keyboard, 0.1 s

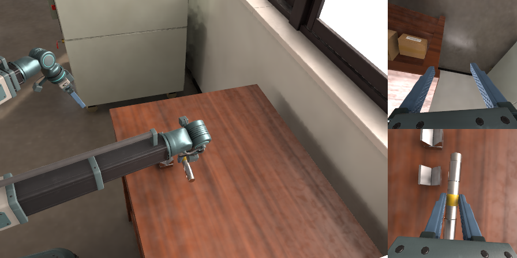R 24 892 725, -11 92 38, 96 0 29, 25. L -412 897 1012, 26 94 22, -65 1 76, 72. Camera 1816, 4 72 70, 100 -6 0

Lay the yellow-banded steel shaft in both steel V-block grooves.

R> a17 f1 w15 q1 x25
